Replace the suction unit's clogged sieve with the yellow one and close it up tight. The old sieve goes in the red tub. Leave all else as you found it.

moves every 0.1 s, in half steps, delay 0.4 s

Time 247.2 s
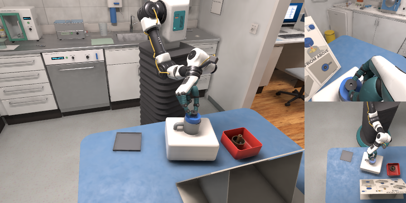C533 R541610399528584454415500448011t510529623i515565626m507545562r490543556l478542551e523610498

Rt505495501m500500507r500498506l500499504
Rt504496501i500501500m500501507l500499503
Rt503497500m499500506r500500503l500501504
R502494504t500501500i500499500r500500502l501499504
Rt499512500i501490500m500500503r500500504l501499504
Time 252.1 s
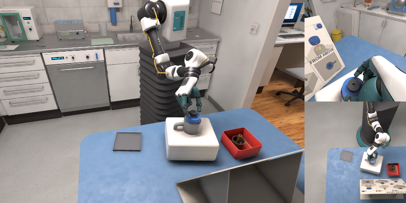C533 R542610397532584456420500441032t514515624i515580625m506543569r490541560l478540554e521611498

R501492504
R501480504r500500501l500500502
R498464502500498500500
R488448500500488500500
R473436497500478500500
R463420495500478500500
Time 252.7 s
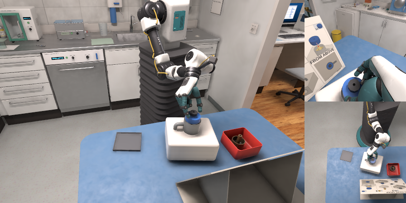C533 R542610397532584456420500441032t515515625i515579625m506543574r490541565l478540558e521611498

R459410493500484500500
R467412494
R475424497
R486444500500500502500
R488460500
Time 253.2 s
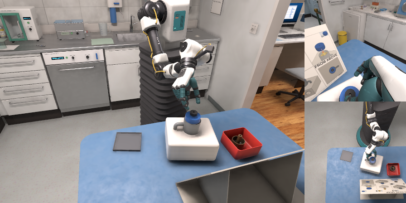C533 R538598397537584460426500432032t515515625i515579625m506543574r490541566l478540559e516609491

R494480501
hold
hold
hold
hold
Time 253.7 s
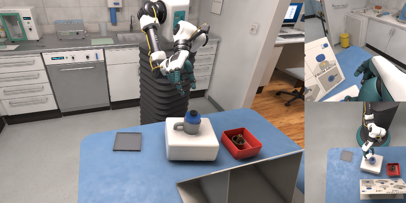C533 R532582395538584461429500430032t515515625i515579625m506543574r490541566l478540559e514602482

hold
hold
hold
R501496506
hold
R502496504
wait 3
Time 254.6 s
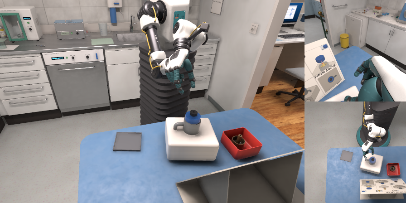C533 R532582395538584461429500430032t515515625i515579625m506543574r490541566l478540559e513602481

hold
hold
hold
hold
hold
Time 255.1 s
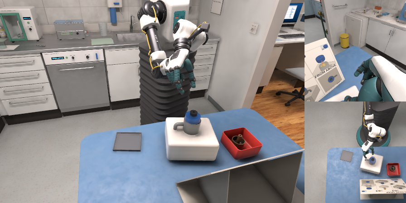C533 R532582395538584461429500430032t515515625i515579625m506543574r490541566l478540559e514602481

hold
hold
hold
hold
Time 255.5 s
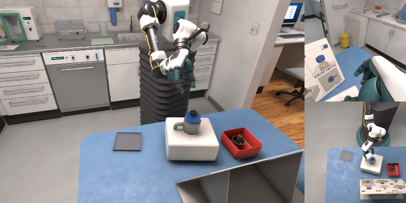C533 R532582395538584461429500430032t515515625i515579625m506543574r490541566l478540559e514602481

R501496504
done
